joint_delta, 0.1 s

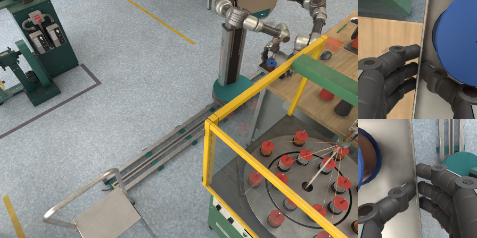R joints 112 18 -121 96 -73 79 52, 487 -109 1023, -4 -23 -97, -95 -28 10, 0, tips 0 -9 144, 23 6 146, 0 6 146, -23 6 146. L joints 98 3 -111 53 -71 66 -115, 677 -50 1024, 16 -16 -97, -94 -32 -10, 0, tips 0 10 144, 23 -5 146, 0 -5 146, -23 -5 146. Torso joints 744. Base. Camera 1645 -1191 2277, -58 19 -79, 38 92 -5

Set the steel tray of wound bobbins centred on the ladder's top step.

R495498498500494496504500t500522488i500488494m500488495r500489495 L496501498502498494502500t500477487i500513494m500511494r500513494 T527 B500500500
